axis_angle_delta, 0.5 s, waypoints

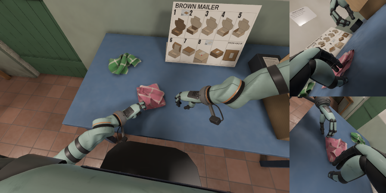R 355 -109 94, 0 0 -100, 40 91 0, 15, tips 13 26 105, 17 52 105, 3 53 105. L 340 67 22, 42 -34 -84, -65 53 -54, 21, tips 12 -22 104, 18 -56 105, 3 -56 106. Base. Head 9 54. Camera 121 11 562, 48 9 -87, 15 -99 -2

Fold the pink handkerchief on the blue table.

right position: 0.0 0.0 0.0; gripper: 1.5; thumb: 0.0 0.0 0.0; index: 0.0 0.0 0.0; middle: 0.0 -0.1 0.0
left position: 2.3 -1.7 -0.2; rotation: -0.72 0.07 0.69 0.7; gripper: 2.1; thumb: 0.1 0.1 0.1; index: 0.0 -0.1 0.0; middle: 0.0 0.0 0.0
